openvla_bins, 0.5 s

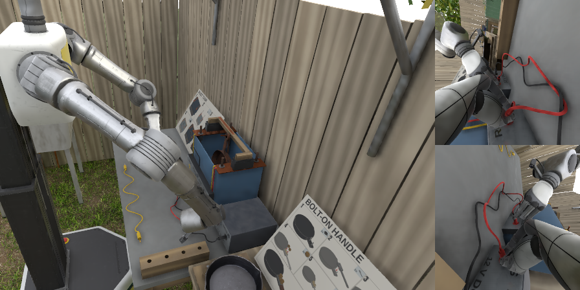R -11 304 1146, 58 52 62, -37 -52 77, 0, tips 17 40 134, 18 62 136, 7 49 68, -11 46 60. L -88 231 1256, 59 52 62, -36 -51 78, 0, tips 17 -40 134, 18 -60 136, 7 -47 77, -11 -44 68. Base. Camera 918, 9 -85 -52

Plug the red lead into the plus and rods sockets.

126 126 126 128 128 128 12 126 117 130 127 139 130 128 128 128 128 128 128 127 126 126 128 128 128 40 126 140 128 127 116 129 128 128 130 128 128 130 128 128 128
